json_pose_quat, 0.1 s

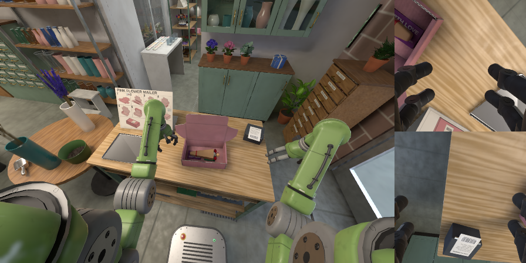R 453 -373 216, 18 2 -98, -9 100 0, 123, tips 19 -69 147, 18 69 147, -18 69 147, -18 -69 147. L 505 213 182, 3 0 -100, -60 80 -1, 64, tips 18 40 147, 18 -41 146, -18 -40 147, -18 40 147. Base. Camera 110 6 773, 65 6 -76, 9 -100 0
{"right": {"position": [0.453, -0.373, 0.216], "rotation": [0.091, -0.047, 0.995, 0.007], "gripper": 0.123, "thumb": [0.019, -0.069, 0.147], "index": [0.018, 0.069, 0.147], "middle": [-0.018, 0.069, 0.147], "ring": [-0.018, -0.069, 0.147]}, "left": {"position": [0.505, 0.213, 0.182], "rotation": [0.013, -0.313, 0.950, -0.003], "gripper": 0.064, "thumb": [0.018, 0.040, 0.147], "index": [0.018, -0.041, 0.146], "middle": [-0.018, -0.040, 0.147], "ring": [-0.018, 0.040, 0.147]}, "base": [0.000, 0.000, 0.000]}

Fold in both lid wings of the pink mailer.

{"right": {"position": [0.469, -0.351, 0.211], "rotation": [0.095, -0.102, 0.990, 0.008], "gripper": 0.104, "thumb": [0.019, -0.059, 0.147], "index": [0.018, 0.058, 0.147], "middle": [-0.018, 0.058, 0.147], "ring": [-0.018, -0.057, 0.147]}, "left": {"position": [0.510, 0.216, 0.181], "rotation": [0.025, -0.237, 0.971, -0.006], "gripper": 0.043, "thumb": [0.018, 0.028, 0.147], "index": [0.018, -0.028, 0.146], "middle": [-0.018, -0.028, 0.147], "ring": [-0.018, 0.028, 0.147]}}
